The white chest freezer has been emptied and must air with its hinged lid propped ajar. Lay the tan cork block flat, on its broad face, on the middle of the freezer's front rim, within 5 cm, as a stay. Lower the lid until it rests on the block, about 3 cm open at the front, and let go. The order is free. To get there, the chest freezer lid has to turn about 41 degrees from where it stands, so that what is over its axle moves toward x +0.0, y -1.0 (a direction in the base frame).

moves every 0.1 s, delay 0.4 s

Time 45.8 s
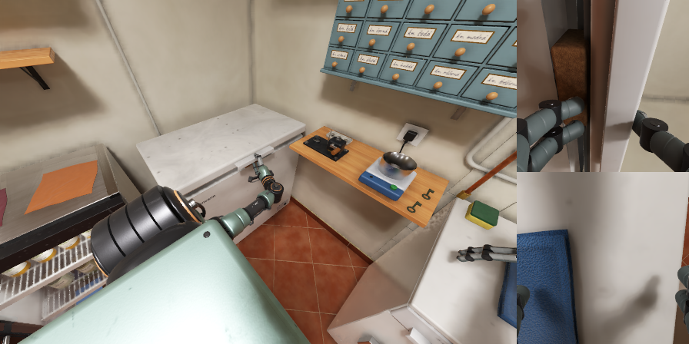C544 R653623283500600500435500576126t500425646i512574647m488574647e597592234 L497646423465501594499400500039t500532647i512476647m488476647e465628311

Lt500489497
Lt500489497
L500503498t500493498i500496500m500496500
L501503493t500501498i500488500m500488500
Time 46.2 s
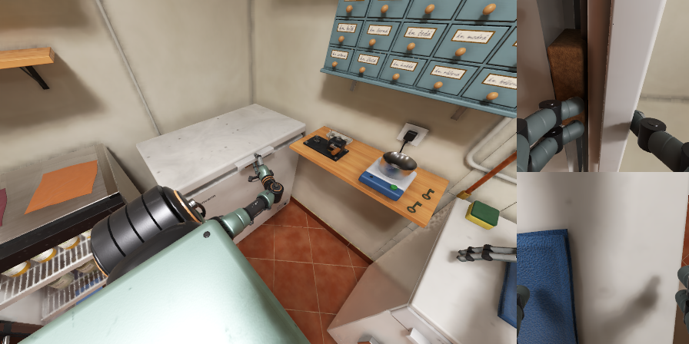C544 R654623283500600500435500576126t500425646i512574647m488574647e597592234 L497645424465500594499400500035t500528646i512476647m488476647e465628311

L503503487t500503498i500489500
L507500478t500503498
L510496470t500502499
L511489466t500504501
L511483467t500504501
L509482471t500503501
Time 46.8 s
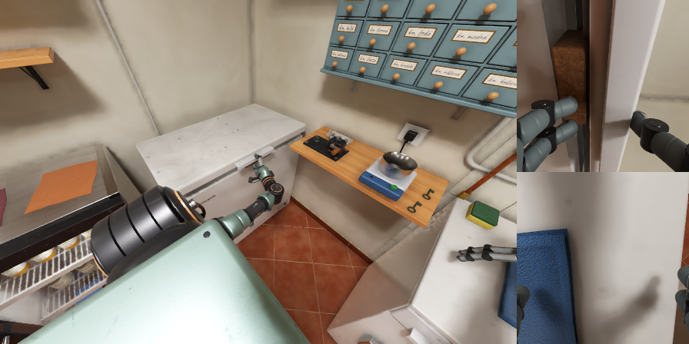C544 R654623282500600500435500576126t500425646i512574647m488574647e597592233 L497646421465501594499400501047t500532645i512468647m488468647e465629309

L507486478
L504492487
L501496495
hold
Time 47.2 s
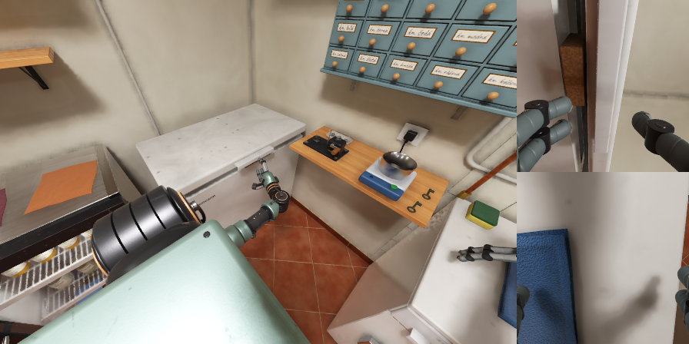C544 R653623282500600500435500576126t500425646i512574647m488574647e597592233 L502642408465501594499400501053t500535645i512465647m488464647e465632299

hold
hold
hold
L500500499
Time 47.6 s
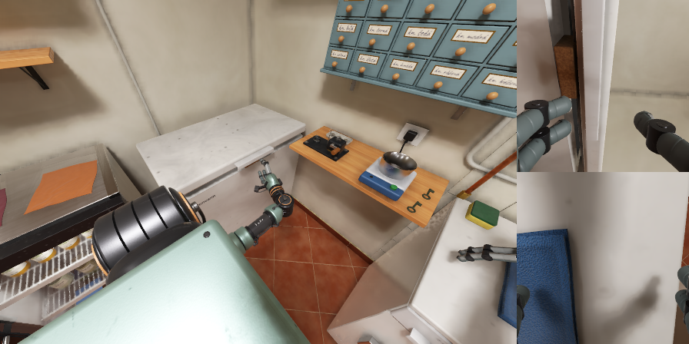C544 R653623282500600500435500576126t500425646i512574647m488574647e596592233 L504638402465501594499400501055t500536645i512464647m488464647e465633294

hold
hold
hold
hold
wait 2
